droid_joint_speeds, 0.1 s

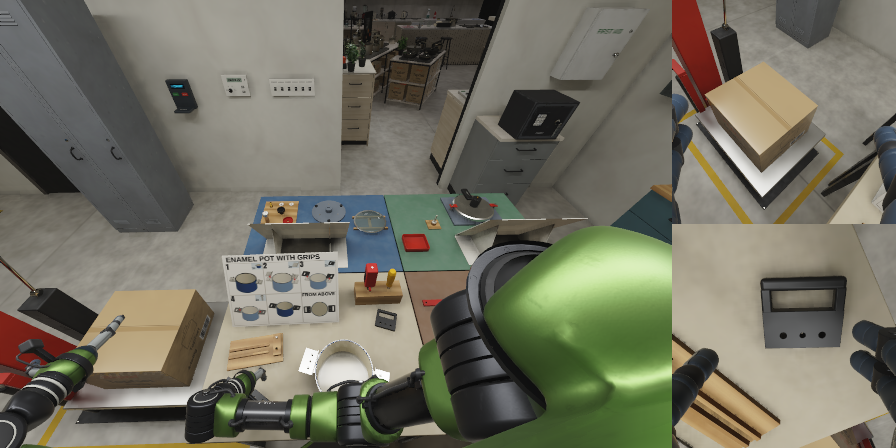R joints -59 12 77 -38 -105 -69, 357 110 956, 2 -1 -100, -55 84 -2, 95, tips 0 -57 145, 12 56 147, -12 55 147. L joints 31 -1 129 53 -84 68, 562 368 1265, 82 22 -53, 26 -97 0, 126, tips 0 75 145, 12 -74 147, -12 -74 147. Torso joints 839. Base. Camera 104 -38 1848, 61 -35 -71, -50 -87 0

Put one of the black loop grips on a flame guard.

[-0.02, 0.07, -0.12, 0.01, -0.03, 0.08, 0.24, 0.000, 0.000, 0.000, 0.000, 0.000, 0.000, 0.000, 0.000, 0.000, -0.01, 0.00, 0.00, -0.01, 0.00, 0.00, 0.00, 0.000, 0.000, 0.000, 0.000, 0.000, 0.000, 0.000, 0.000, 0.000, 0.000, 0.000, 0.000, 0.00]
